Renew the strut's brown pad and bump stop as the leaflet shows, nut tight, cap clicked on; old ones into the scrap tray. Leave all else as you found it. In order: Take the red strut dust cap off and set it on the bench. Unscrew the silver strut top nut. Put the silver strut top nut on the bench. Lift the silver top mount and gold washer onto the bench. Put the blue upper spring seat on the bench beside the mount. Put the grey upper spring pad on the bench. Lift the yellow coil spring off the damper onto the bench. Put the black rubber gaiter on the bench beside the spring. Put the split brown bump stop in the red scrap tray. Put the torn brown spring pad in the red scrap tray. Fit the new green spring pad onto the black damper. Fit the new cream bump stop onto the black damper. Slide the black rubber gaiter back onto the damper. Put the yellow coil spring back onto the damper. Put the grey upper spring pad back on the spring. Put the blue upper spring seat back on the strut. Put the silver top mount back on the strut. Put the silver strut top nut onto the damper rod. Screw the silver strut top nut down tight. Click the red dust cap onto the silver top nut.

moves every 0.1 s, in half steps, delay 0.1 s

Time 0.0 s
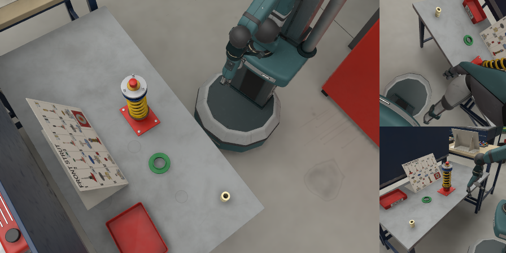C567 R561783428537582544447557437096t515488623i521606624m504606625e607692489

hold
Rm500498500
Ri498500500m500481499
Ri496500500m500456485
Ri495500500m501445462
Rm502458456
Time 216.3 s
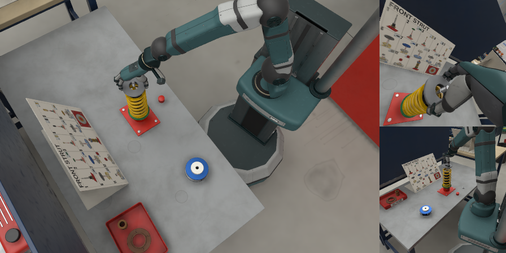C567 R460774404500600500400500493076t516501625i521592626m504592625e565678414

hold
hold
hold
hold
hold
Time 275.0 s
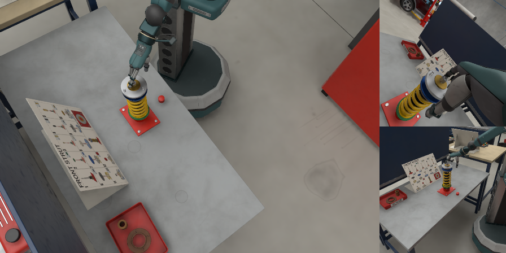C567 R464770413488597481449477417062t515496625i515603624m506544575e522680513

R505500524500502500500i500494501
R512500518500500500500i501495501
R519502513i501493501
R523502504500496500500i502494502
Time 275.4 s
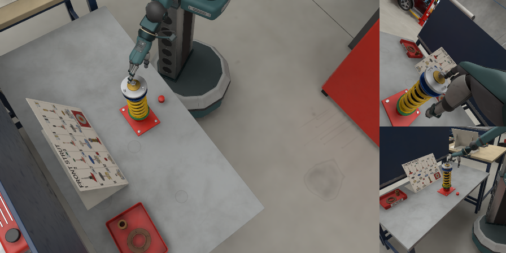C567 R464770417488597481447477418061t515496625i513601624m506544575e523678516

R524502495
R520500486500494500500i503498501
R516500479i504500501
R507500474502496500500i504503500
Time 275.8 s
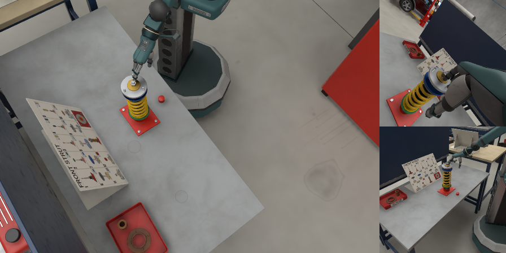C567 R468771418488597480449477417056t515496625i513592626m506544575e524678517

R497500474i502505499
R489500476i502509499
R482502479i500512498
R478500490500502500500i499513498
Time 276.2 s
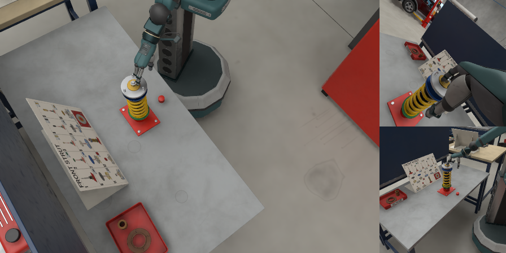C567 R468771413489598481450478416055t515496625i518589627m506544575e523679514

R476500503498504500500i499509498
R480498512498504500500i498505498
R485500519500504500500i498500499
R494500522500504500500i497498500
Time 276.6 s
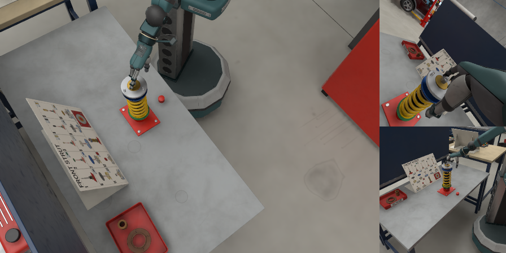C567 R464771413488597481449477417062t515496625i518603624m506544575e522680513

R502500522i497496501
R510500520i497493502
R517500515500498500500i499493502
R522500506i500492502
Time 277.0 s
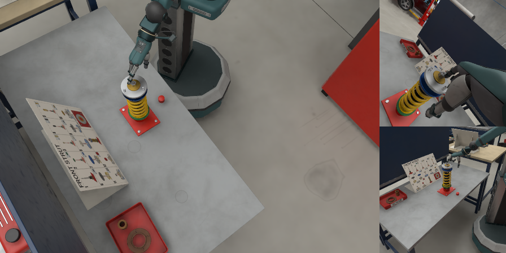C567 R464771417488597481447477418062t515496625i513603623m506544575e523679516

R524502497502496500500i502492502
R520500488500494500500
R517500481i504498501
R509500474500496500500i504502500
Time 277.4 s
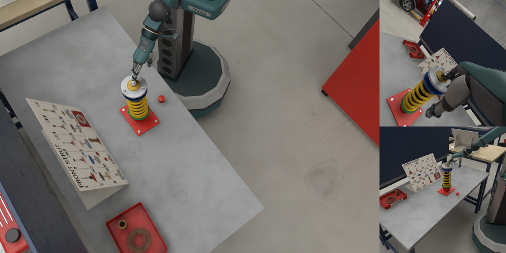C567 R467771418488597481449477417056t515496625i512592626m506544575e524678517

R501500473i503504500
R493500475i503508499
R486502478i502513499
R479502486500502500500i500515498
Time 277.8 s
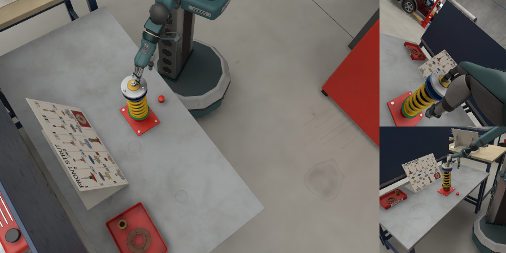C567 R468771414489597480450477416053t515496625i517585627m506544575e523679514

R475500499500504500500i498513497
R478498510500504500500i497508497
R481500518500504500500i496503498
R490500520500504500500i497499500
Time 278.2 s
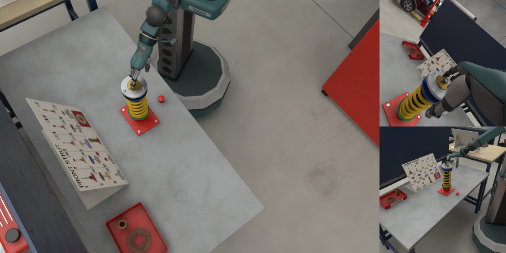C567 R465771413488597481449477417062t515496625i518603624m506544575e522680513

R500500520i498497501
R510500520i499495501
R516500517i500493502
R520500508500498500500i501493502
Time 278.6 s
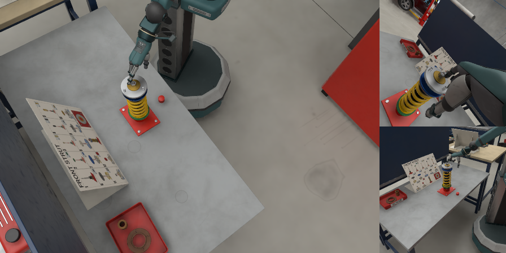C567 R464771417488597481447477418062t515496625i514603624m506544575e523679515

R522500500500496500500i502493502
R518500497i503494502
Ri504497501
hold
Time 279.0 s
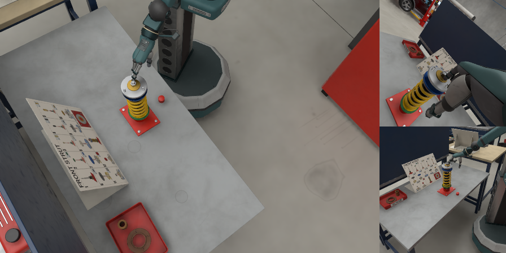C567 R467771419488597480448477418057t515497625i513594626m506544575e524678517

Ri503502500
hold
Ri501504499
R503500493500498500500i500505499
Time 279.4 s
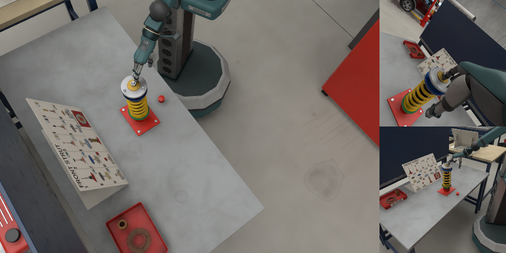C567 R468771418488597481449477417057t515496625i516593626m506544575e524678517

R508500486
R506500480500496500500i500506499
R504500477i500508499
R495500476i499509498
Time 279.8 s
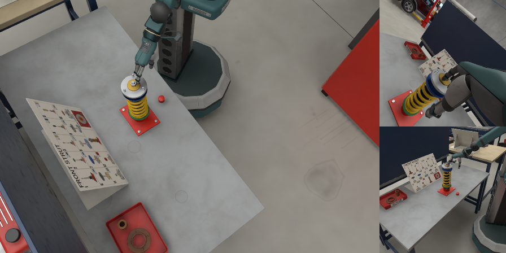C567 R469771416488597481450477416056t515496625i516591626m506544575e524678516

R486500478i499511498
R479500484500502500500i498510497
R477500494500504500500i497507498
R478500504500504500500
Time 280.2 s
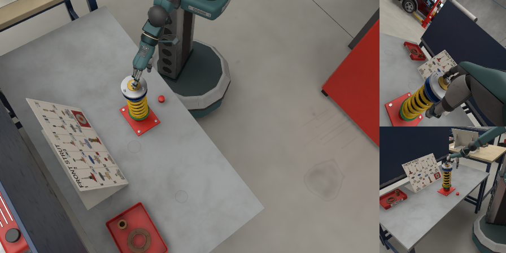C567 R467771412488597481450478416061t515496625i517601625m506544575e522679513

R482500512500504500500i498499500
R487498519500504500500i500495501
R494498522i501494502
R502500522500502500500i501493502
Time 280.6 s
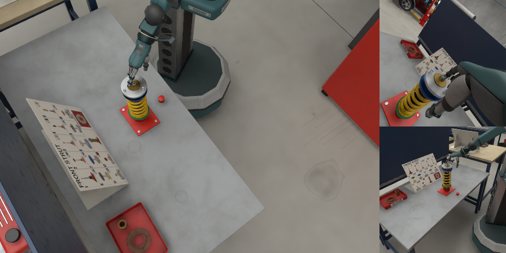C567 R463771415488597481448478418061t515496625i514602624m506544575e522680513

R512502520
R519502515500498500500i501492502
R524500508
R520502500500496500500i502494501
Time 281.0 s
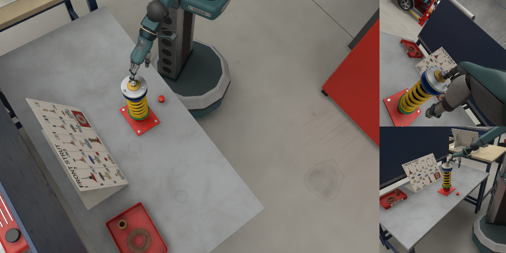C567 R465771418488597481448477418059t515496625i514597626m506544575e523678516

Ri503497500
Ri503500500
Ri501503500
R502498500i499505500
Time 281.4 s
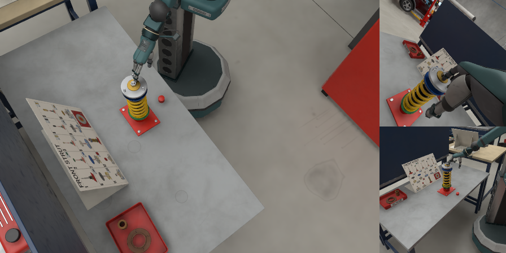C567 R467771418488597481449477417056t515496625i516592626m506544575e524678517

R505498495i499505499
R508500488500498500500i499506499
R509500482500496500500i499506498
R506500477i500507498
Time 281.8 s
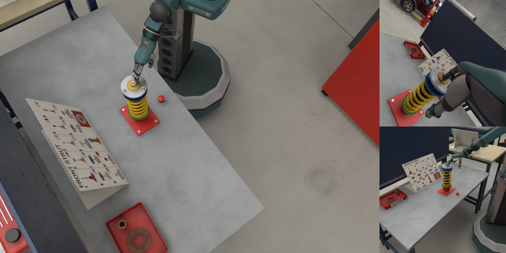C567 R468771417488597480449477417057t515496625i514592626m506544575e524678517

R497500474i501509498
R489500476i501513498
R480502481i500516497
R474502491500502500500i498513497
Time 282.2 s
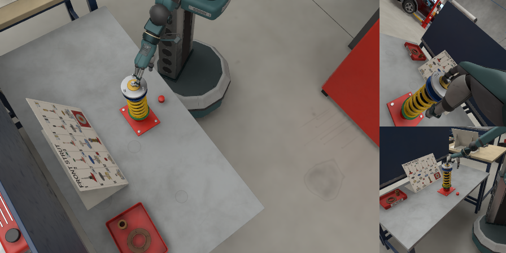C567 R468771413488597480451477416058t515496625i517596626m506544575e523679514

R476500503500504500500i497507498
R482500512500504500500i499498500
R487500517500504500500i500493502
R494500522500504500500
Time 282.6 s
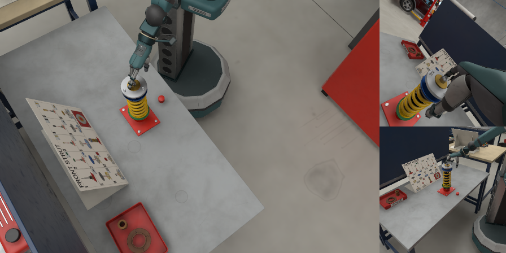C567 R464771413488597481449477417062t515496625i515603624m506544575e522680513

R502500522i500494502
R512500520i500494501
R517502515i501492502
R524500508500496500500i502491502
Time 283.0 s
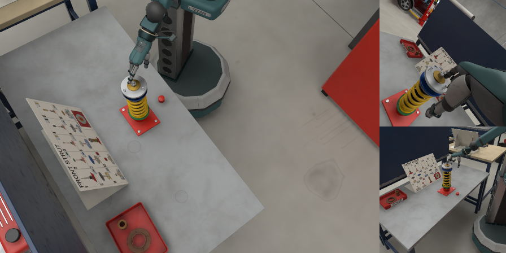C567 R464771418488597481447477418060t515496625i514599625m506544575e523679515

R520500500
Ri503499500
hold
Ri504501500
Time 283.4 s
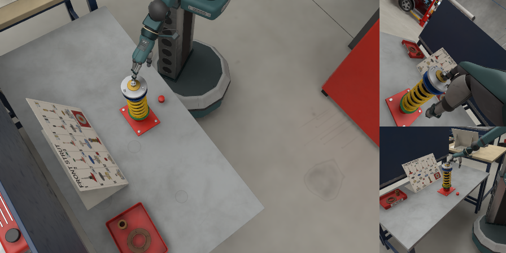C567 R466771419488597480448477418057t515496625i513594626m506544575e524678517

Ri504502500
R511500492i505503500
R515500485502494500500
R518500476i506504500
R513502471i505505500
